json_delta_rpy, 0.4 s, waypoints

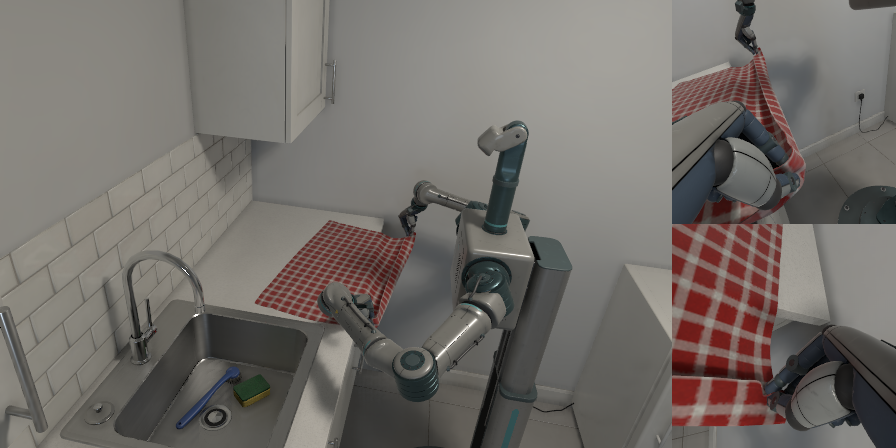R 260 -530 948, -26 2 -97, 72 -67 -20, 0, tips 17 43 122, 26 49 119, 7 49 124, -8 28 65, -17 31 56. L 354 58 939, -42 -10 -90, 8 99 -14, 0, tips 14 -40 123, 18 -51 120, 6 -50 124, -8 -29 64, -17 -31 56. Camera 317 1232 1881, 12 -88 -47, -98 -17 5

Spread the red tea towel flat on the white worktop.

{"right": {"position": {"x": 13.1, "y": 0.6, "z": -32.6}, "rotation": {"roll": -2.8, "pitch": -0.1, "yaw": -6.2}, "thumb": {"thumb_x": 3.0, "thumb_y": 30.5, "thumb_z": -17.7}, "index": {"index_x": -7.1, "index_y": -12.1, "index_z": -5.7}, "middle": {"middle_x": -2.9, "middle_y": -16.4, "middle_z": -9.7}, "ring": {"ring_x": -0.2, "ring_y": 0.1, "ring_z": -0.9}, "little": {"little_x": 0.6, "little_y": 0.0, "little_z": 0.7}}, "left": {"position": {"x": -8.6, "y": -2.6, "z": -26.6}, "rotation": {"roll": -1.5, "pitch": -13.0, "yaw": 2.0}, "thumb": {"thumb_x": 6.2, "thumb_y": -32.2, "thumb_z": -17.7}, "index": {"index_x": 1.8, "index_y": 13.0, "index_z": -5.1}, "middle": {"middle_x": -1.6, "middle_y": 16.6, "middle_z": -9.7}, "ring": {"ring_x": -0.2, "ring_y": -0.3, "ring_z": -1.3}, "little": {"little_x": 0.6, "little_y": 0.8, "little_z": 1.3}}}
